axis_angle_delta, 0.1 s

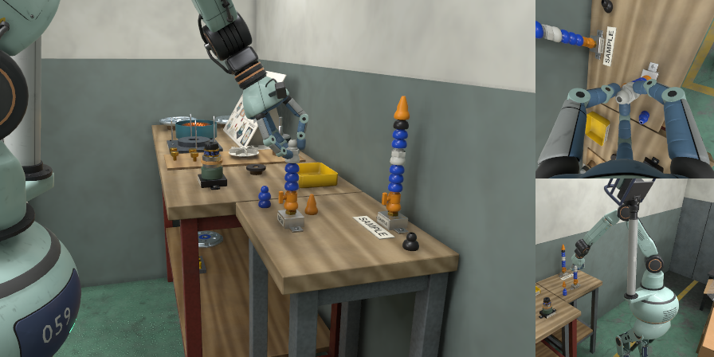R 352 398 965, 52 1 -86, -86 -1 -52, 22, tips 0 -16 146, 19 11 146, -16 9 145. Base. Camera 383 -503 1162, -9 96 -28, 100 9 1

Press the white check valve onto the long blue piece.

position: 0.0 0.0 -0.2; rotation: 0.18 0.44 0.88 0.1; gripper: 0.7; thumb: 0.0 0.9 -0.4; index: -1.3 -0.7 -0.6; middle: 1.2 -0.5 -0.6
